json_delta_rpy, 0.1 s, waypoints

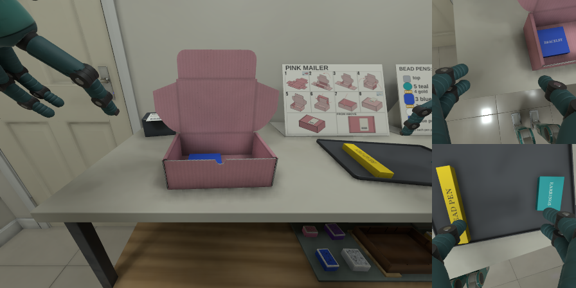R 525 -512 931, 21 -8 -97, -31 -95 1, 98, tips 0 -58 146, 12 57 147, -12 57 147. L 434 209 1010, 53 -10 -84, -18 -98 0, 90, tips 0 54 146, 12 -53 146, -12 -53 147. Base. Head 0 25. Camera 200 0 1053, 91 0 -42, 0 -100 0

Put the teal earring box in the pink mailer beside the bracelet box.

{"right": {"position": {"x": -0.1, "y": -98.0, "z": 0.0}, "rotation": {"roll": -4.3, "pitch": -1.3, "yaw": -3.2}, "grip": 0.79, "thumb": {"thumb_x": 0.0, "thumb_y": -0.6, "thumb_z": 0.1}, "index": {"index_x": 0.0, "index_y": 0.4, "index_z": 0.0}, "middle": {"middle_x": 0.0, "middle_y": 0.4, "middle_z": -0.1}}, "left": {"position": {"x": -0.2, "y": -0.5, "z": -0.8}, "rotation": {"roll": 0.0, "pitch": 0.1, "yaw": 0.4}, "grip": 0.72, "thumb": {"thumb_x": 0.0, "thumb_y": -0.7, "thumb_z": 0.0}, "index": {"index_x": 0.0, "index_y": -0.4, "index_z": 0.1}, "middle": {"middle_x": 0.0, "middle_y": -0.2, "middle_z": 0.0}}, "base": {"forward": -0.1, "left": 0.0, "turn_left": 0.0}, "head": {"pan": -0.3, "tilt": 0.1}}
